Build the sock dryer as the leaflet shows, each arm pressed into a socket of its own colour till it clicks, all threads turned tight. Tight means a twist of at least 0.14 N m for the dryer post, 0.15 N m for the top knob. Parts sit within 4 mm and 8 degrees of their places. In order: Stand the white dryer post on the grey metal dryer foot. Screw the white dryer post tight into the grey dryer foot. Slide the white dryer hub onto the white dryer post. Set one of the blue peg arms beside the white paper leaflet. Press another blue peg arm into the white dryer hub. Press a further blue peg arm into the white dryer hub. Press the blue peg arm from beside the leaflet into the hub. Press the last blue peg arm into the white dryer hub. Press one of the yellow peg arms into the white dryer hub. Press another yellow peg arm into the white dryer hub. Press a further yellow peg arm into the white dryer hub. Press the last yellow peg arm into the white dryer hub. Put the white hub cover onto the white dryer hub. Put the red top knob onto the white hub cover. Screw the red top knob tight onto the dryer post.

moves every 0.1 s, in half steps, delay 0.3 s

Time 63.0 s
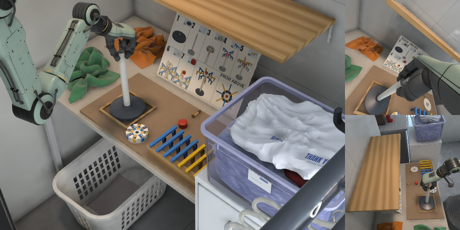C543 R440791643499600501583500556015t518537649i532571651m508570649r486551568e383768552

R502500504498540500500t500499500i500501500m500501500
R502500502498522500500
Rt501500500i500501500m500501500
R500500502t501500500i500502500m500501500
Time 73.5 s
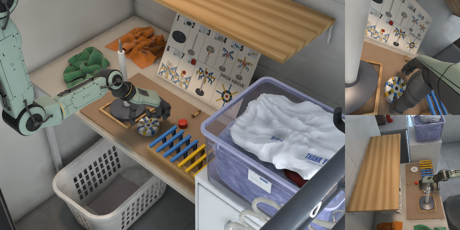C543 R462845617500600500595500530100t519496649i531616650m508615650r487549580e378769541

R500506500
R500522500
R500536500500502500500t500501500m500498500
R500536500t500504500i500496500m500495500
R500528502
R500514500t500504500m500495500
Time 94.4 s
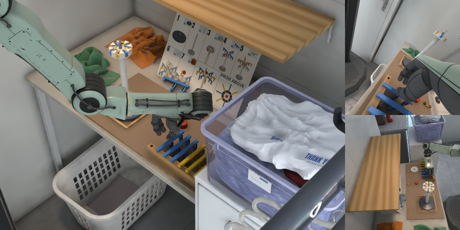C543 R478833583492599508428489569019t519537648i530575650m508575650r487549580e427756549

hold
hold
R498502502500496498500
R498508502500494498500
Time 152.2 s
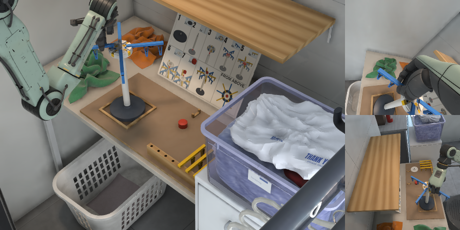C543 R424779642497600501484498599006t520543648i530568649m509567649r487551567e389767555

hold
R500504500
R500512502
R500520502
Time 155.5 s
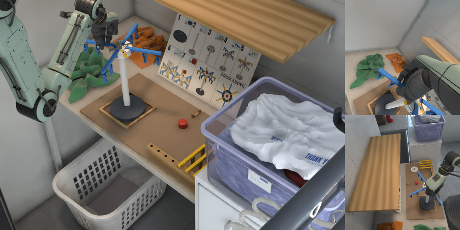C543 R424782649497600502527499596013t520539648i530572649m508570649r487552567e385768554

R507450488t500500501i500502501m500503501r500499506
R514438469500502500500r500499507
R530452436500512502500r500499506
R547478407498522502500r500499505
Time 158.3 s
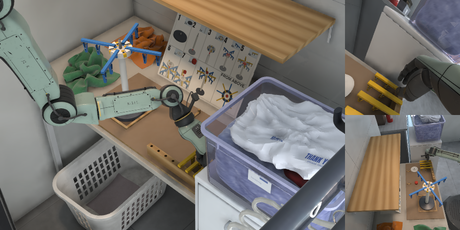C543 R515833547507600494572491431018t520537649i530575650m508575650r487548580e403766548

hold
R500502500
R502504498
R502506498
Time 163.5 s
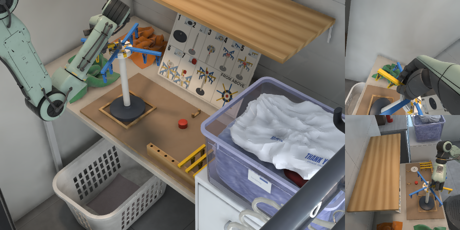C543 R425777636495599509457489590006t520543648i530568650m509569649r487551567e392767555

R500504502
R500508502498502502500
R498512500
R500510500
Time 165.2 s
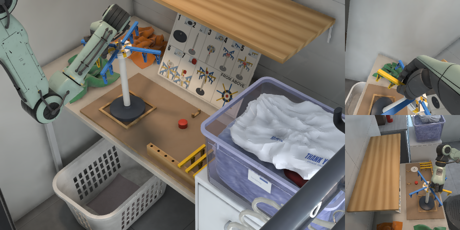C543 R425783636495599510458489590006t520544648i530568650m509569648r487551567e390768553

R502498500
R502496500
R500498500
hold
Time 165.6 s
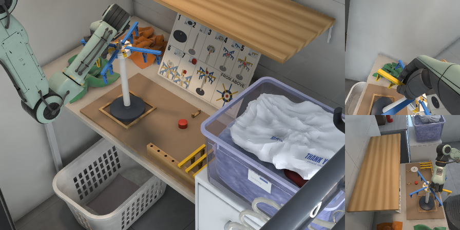C543 R425782636495599509458490590006t520544648i530568650m509569649r487551567e390768553

hold
hold
Rt502522492i498488496m498489496r500501500
Rt501508498i499496499m499496499
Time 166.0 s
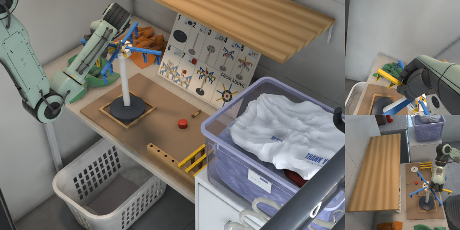C543 R425782636495599509458490590006t520544648i530568650m509569649r487551567e390768553

Rt500499500i500501500m501500500r500499500
Rm501501500r500499500
Rt500500499
Rt500500499i500501500m500501500
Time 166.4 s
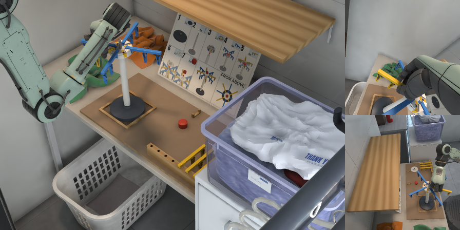C543 R425782636495599509458490590007t520542648i530569650m508569649r487552567e390768553

Rt500498500i500503500m500503500
Rt500497500i500505500m500505499
Rt500497500i500503500m500504499
Rt500498500i500503500m500502500r500499504
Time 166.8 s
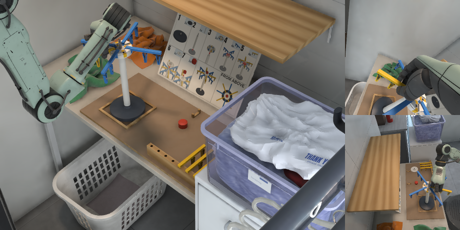C543 R425782636495599509458490590011t520541648i531570650m509571650r487550567e390768553

R500498500i500501500m499500501r500499506
R500484500m499500501r500497508
R502468498r500499507
R515454487500502500500t500500501r500500506
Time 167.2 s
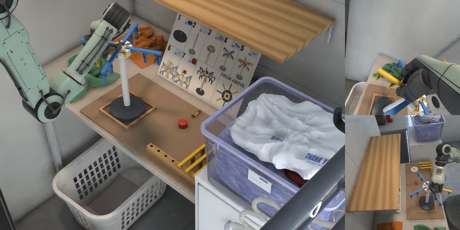C543 R425782636495599509458490590018t520538648i531575650m509575649r487550569e390768553

R532452470500506500500
R556472446500522500500r500500502
R575500423500540500500r500500501
R584526412500564500500
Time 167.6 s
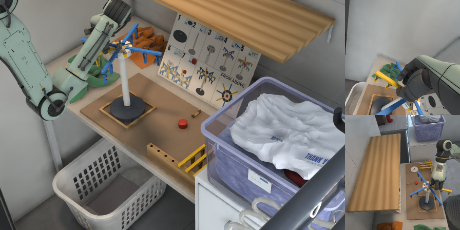C543 R427774634495599509459490591019t519537649i531575650m508575650r487548578e393767555

R588544410498586500500
R586554410498596500500
R586558412498598498500
R586564414498600496500
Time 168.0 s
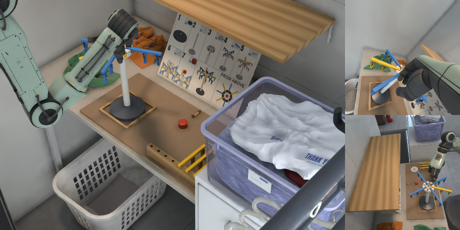C543 R444775617498599511496489599018t519538649i531575650m508575650r487549579e390768548

R584566416496600496500
R575562423496590498500
R569556433498580496500
R564554438496576496500
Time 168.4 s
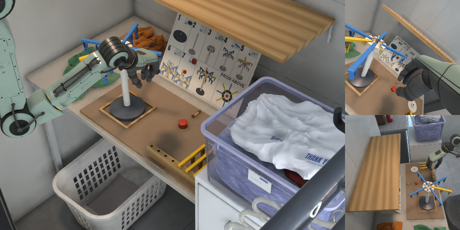C543 R463788598505599509565490576018t519538649i531575650m508575650r487549579e373769539

R560554442496574496500
R558554444496572496500
R558556444496570498500
R560556444498570498500
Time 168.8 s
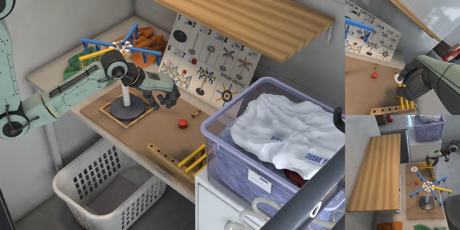C543 R479800583509600504596491525018t519538649i531575650m508575650r487549579e368768538

R562558442498574498500
R562562442496572500500
R562566442496562500500
R562568442496550498500
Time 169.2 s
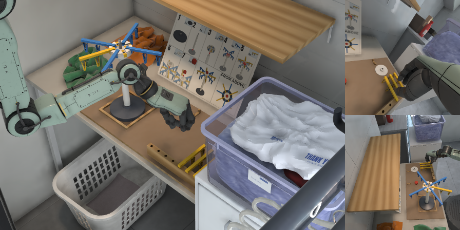C543 R492813570509600499596491472018t519538649i531575650m508575650r487549579e376769541

R554566448498532498500
R543560457498516498500
R526548474498506500500
R511536489
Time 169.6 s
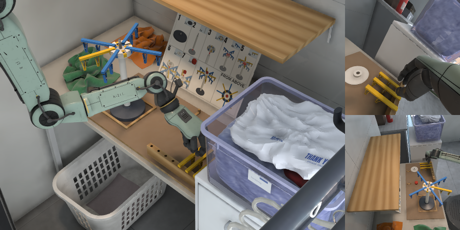C543 R505827558508600494575490435018t519538649i531575650m508575650r487549579e393768547

R502522496
hold
hold
R498500500500500498500
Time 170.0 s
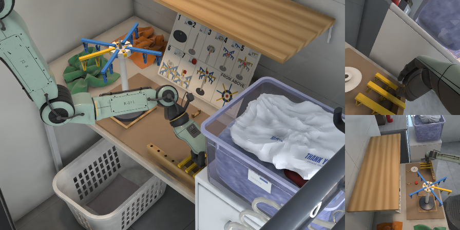C543 R510837552507600493572490431018t519538649i531575650m508575650r487549579e401766549

R500504500500502498500
R500518500
R500528500t500503500i500497500m500498500
R502522498500506500500t500506500i500494500m500495500
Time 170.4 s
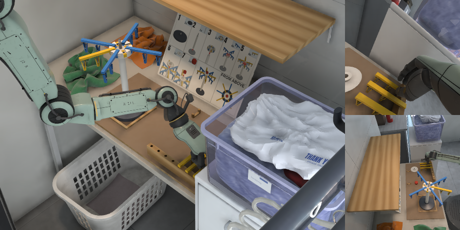C543 R510837552508599493572489431018t519538649i531575650m508575650r487549579e400766549

R502512496500512500500
R502508498500510500500t500506500i500494500m500495500
R500506498t500501499i500498499m499500500
R500504498500502500500t501513496i499494498m499495498r500500499
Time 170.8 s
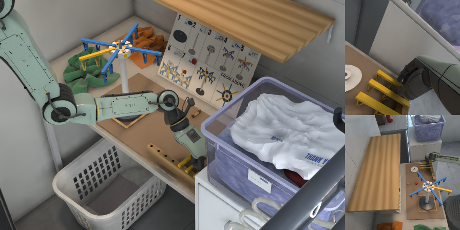C543 R511842552508599493569489428012t520541649i531571650m508572650r487549579e402766549

Rt503525491i498490496m499490495r500500496
Rt504533486i497485494m499486493
Rt504531487r500500496
R500500500i497484494m499486494r500500497
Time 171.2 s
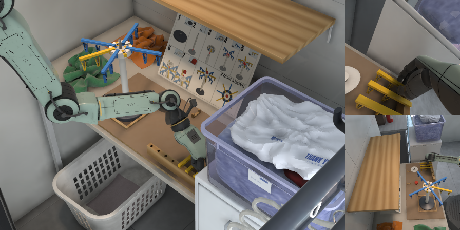C543 R511842552508599492566489426008t519542649i531569650m508570650r487549579e404765550

R500488500m500486493r500500497
R500472500r500500497
R498446504500498500500r500501497
R493424510500494500500
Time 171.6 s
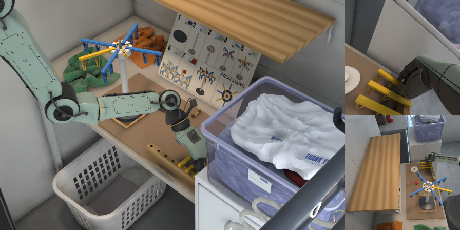C543 R510842552507599492566489426006t520544648i531569650m507569649r487549574e404765550

R483414521500484500500t503531487r500501497
R476410530498474500500
R469408540498464502500
R462408550500454502500r500501498
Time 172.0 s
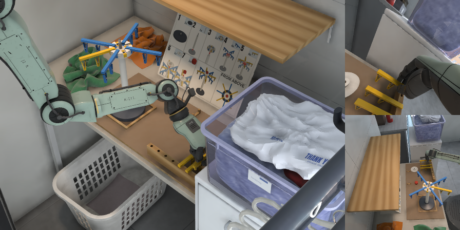C543 R510829553508599493569489428006t520544649i531569650m509569649r487550571e401766549

R456408559500446502500
R449408569500442500500
R442410578502440500500
R438414584502438502500
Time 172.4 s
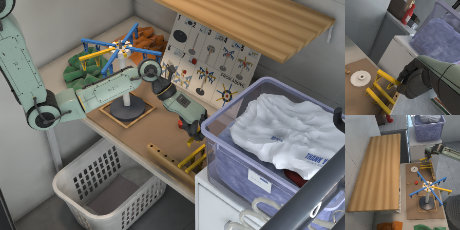C543 R502809563510599495587489452006t520544649i531569650m509569649r487550568e390768546

R436418586500438502500
R436422590500438502500
R433426594502438502500
R433432596502446502500
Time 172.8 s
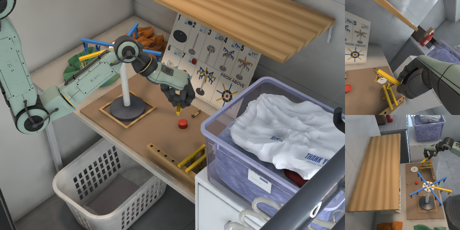C543 R489789580511599499599489495006t520544649i531569650m509569649r487551567e382769543

R431436595502458502500
R431442597502474502500
R431448597
R431454595502496502500
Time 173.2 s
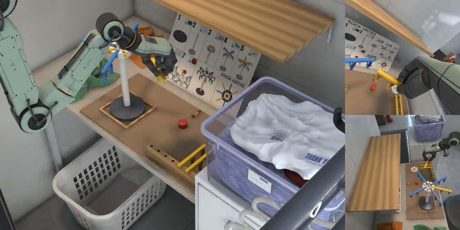C543 R475773600511599503593489536006t520544649i531569650m509569649r487551567e383769544

R431460593
R431466595
R431474599
R427488603500500502500
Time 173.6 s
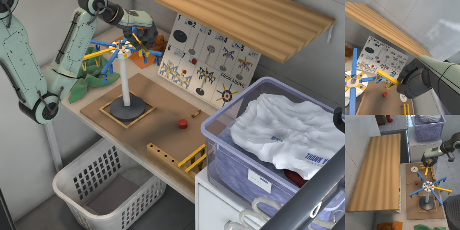C543 R459762621511599504589489544006t520544649i531569650m509569649r487551567e388768552

R423502605
R431526595
R445554574
R465566548
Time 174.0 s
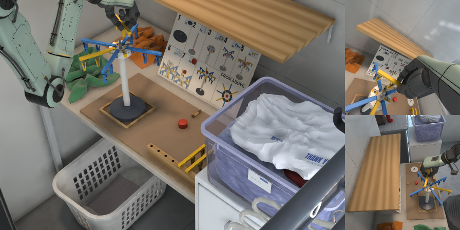C543 R444758643510599504589489543006t520544649i531569650m509569649r487551567e389765566

R482564523
R495550508
R500534500
R500522498
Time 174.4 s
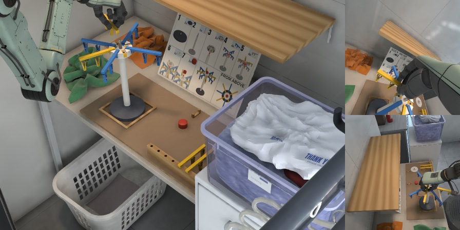C543 R433769658510599503589489544006t520544649i531569650m509569649r487551567e385764571

R500516500
R502510500
hold
hold
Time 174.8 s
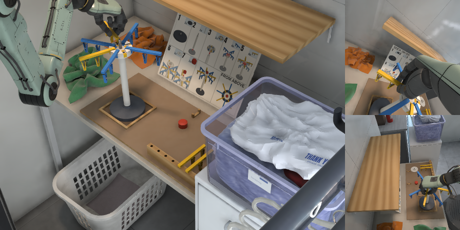C543 R432776658510599504589489544006t520544649i531569650m509569649r487551567e384766567

R500500498
R500504498504502500500
R500506498508506503500
R500508498
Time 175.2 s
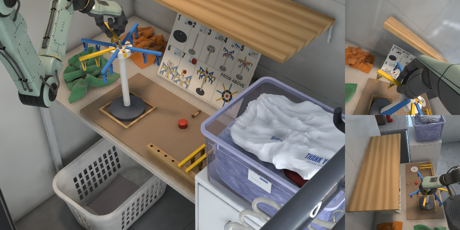C543 R433777658510599504589489544006t520544649i531569650m509569649r487551567e384766566

R500508498
hold
hold
hold
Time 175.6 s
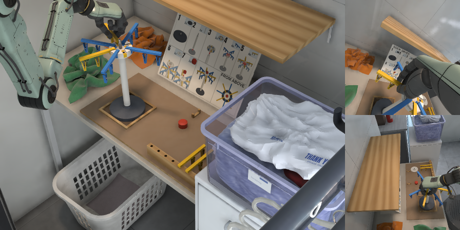C543 R432778658509599508591489541006t520544649i531569650m509569649r487551567e384766564

hold
R500504500
R500510500502498502500
R500518498
R502522498
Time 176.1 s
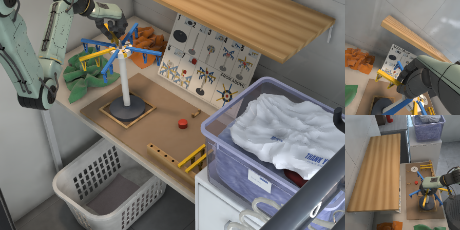C543 R432779658509599508591489541006t520544649i531569650m509569649r487551567e384766564

R500526498
R500532496
R502530496
R502526496
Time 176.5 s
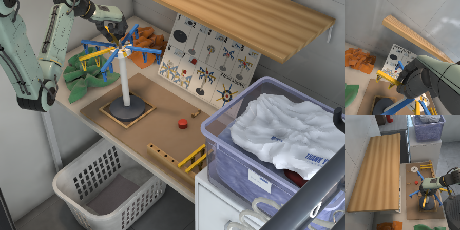C543 R432781658508599509590489542006t520544649i531569650m509569649r487551567e383767562

R502512496
R502498496496498502500
R496496494498486502500
R487498487500470500500
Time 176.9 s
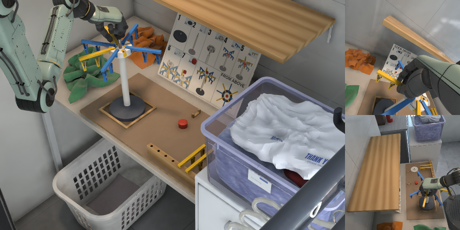C543 R432782658508599510590488542006t520544648i531569650m509569648r487551567e383767562

R479498479500450500500
R474500470500436500500
R476500466500432500500
R482502467500432500500
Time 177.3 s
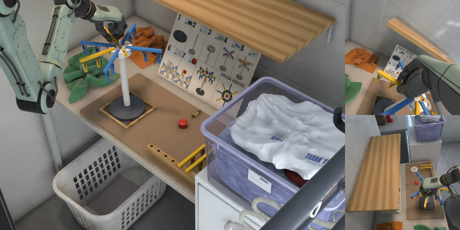C543 R431781657507599509585490552006t520544649i531569650m509569649r487551567e383768559

R488502465500434502500
R493500463500434502500
R497502462500434500500
R503502460500432500500
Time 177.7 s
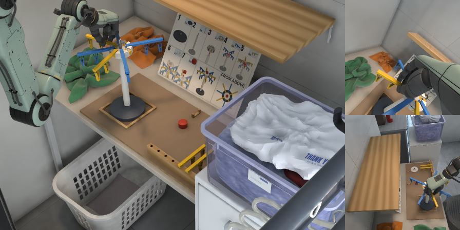C543 R425781651502599511550490586006t520544649i531569650m509569649r487551567e381769548

R507502460500430502500
R513500461498428502500
R517500463498432500500
R516500475500448500500
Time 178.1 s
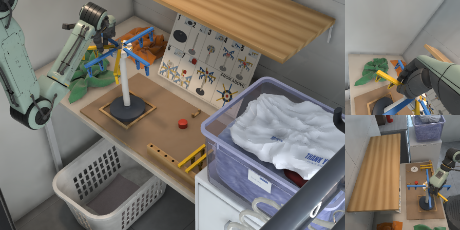C543 R423781643496599511502490599006t520544649i531569650m509570649r487551567e383769548

R511500485500468502500
R506500494498486500500
hold
hold
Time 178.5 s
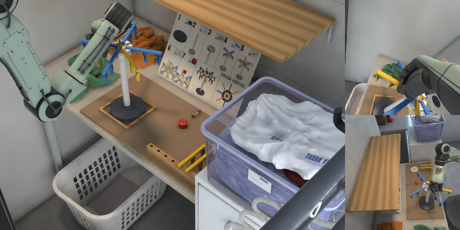C543 R426781635492599508456489589006t520544649i531569650m509570649r487551567e392767554

hold
Rt502521492i498490496m498490496r500501500
Rt500505498i500498499m500498499r500501500
Rt500499500i500501500m501500500r500499500
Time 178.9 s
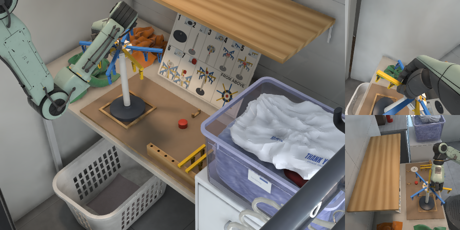C543 R426781634492599507450490586006t520544649i531569650m509570649r487551567e394767556

Rm501501500r500499500
Rt500499500i500501500
Ri500501500m499501500
Rt500497500i500504500m500504500
Rt499495500i500505500m499506500r500499505
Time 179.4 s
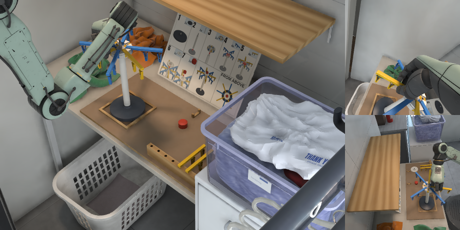C543 R426781634492599507450490586010t520542649i531570650m510571649r487551567e394767556

Rr500499506
Rt500498500m499501501r500500508
R500496500r500499507
R500482500m500499500r500499506
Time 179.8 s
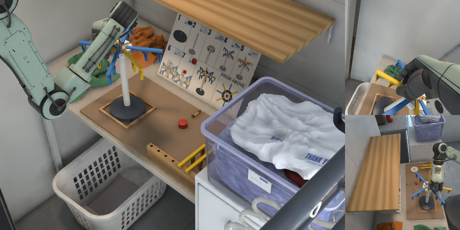C543 R426781634492599507450490586018t520538649i531574650m509576649r487550570e394767556

R503470490500504500500m500499500
R512466465504512494500
R526470438507528490500r500500501
R542484413498552496500
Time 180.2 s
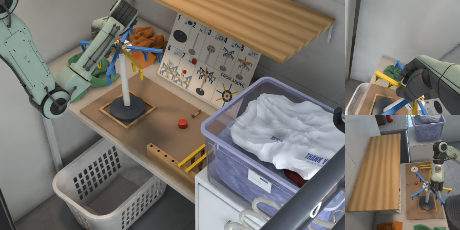C543 R426778634492599507451490586020t520537649i531576650m508576650r487549578e395767556

R553498401492574503500
R559510406487588507500
R562516416487596511500
R566520420489600513500
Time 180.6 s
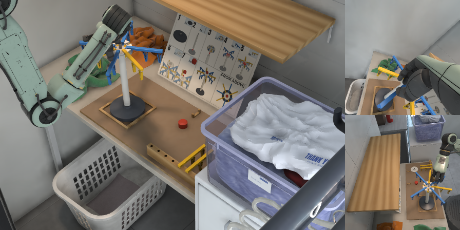C543 R434773619497600509478490597019t520537649i531576650m508575650r487549579e389768549

R570524419491602513500
R574526417495602512500
R578532415497600508500
R584540416498600506500
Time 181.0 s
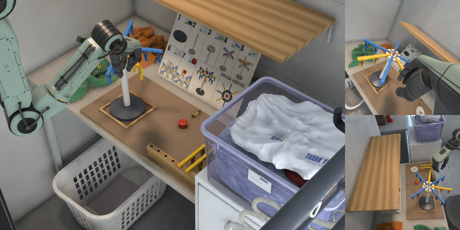C543 R448777601492600505549499587019t520537649i531576650m508575650r487549580e377769541

R588544420498600502500
R589550426498594496500
R587556430499586492500
R587566436497580488500
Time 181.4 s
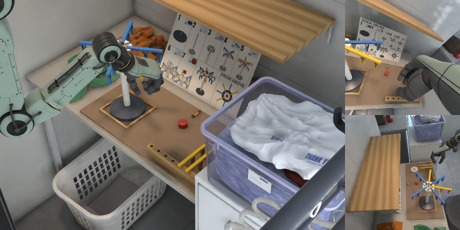C543 R465784582490599512596506529019t520537649i531576650m508575650r487549580e372769539

R586572444493574485500
R577580455491562483500
R568586467489552483500
R558590476487540487500
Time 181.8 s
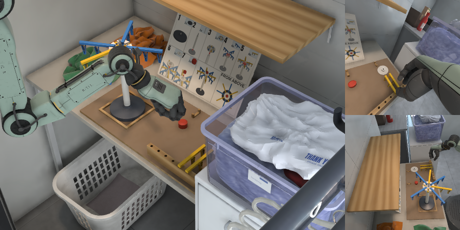C543 R485797568504599514594501466019t520537649i531576650m508575650r487549580e374769540

R545590483486528493500
R535592488486520499500
R526586494487512507500
R516576497489504513500
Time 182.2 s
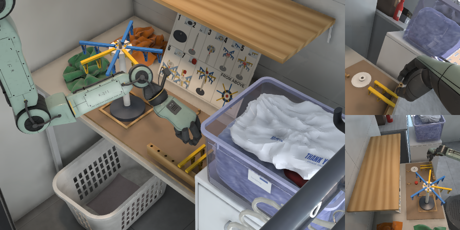C543 R499816560516599503576490436019t520537649i531576650m508575650r487549580e383769543

R508556501493500512500
R502536500498500506500
R500516500
hold
